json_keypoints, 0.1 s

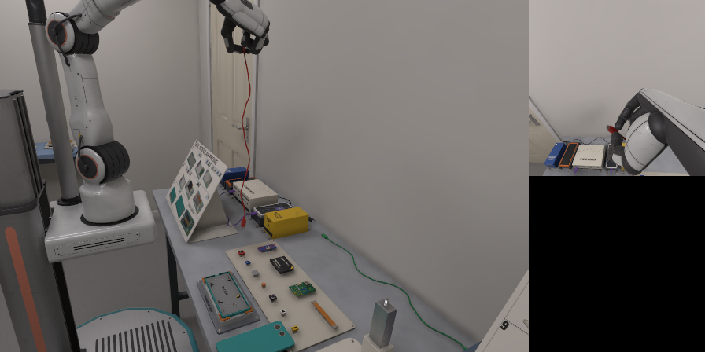R 480 -97 619, 15 58 -80, 97 -24 1, 0, tips 24 52 154, 26 80 156, 9 64 89, -15 61 79, -31 59 72. Base. Camera 96 -1029 590, 42 84 -33, 90 -44 4
{"arm": {"points": [461.8, -166.9, 714.8, 470.1, -94.5, 619.0, 489.5, -99.3, 619.1], "thumb": [24.3, 51.7, 153.8], "index": [25.9, 79.7, 155.9], "middle": [9.2, 63.8, 89.2], "ring": [-14.6, 61.1, 79.3], "little": [-31.1, 59.4, 72.0]}, "base": [0.0, 0.0, 0.000]}

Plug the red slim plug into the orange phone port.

{"arm": {"points": [461.8, -167.0, 714.7, 469.8, -94.6, 618.8, 489.7, -99.5, 619.0], "thumb": [26.1, 61.1, 148.7], "index": [27.3, 70.2, 151.1], "middle": [9.2, 63.9, 89.2], "ring": [-15.0, 61.6, 79.0], "little": [-30.1, 58.7, 72.8]}, "base": [0.1, 0.0, 0.000]}
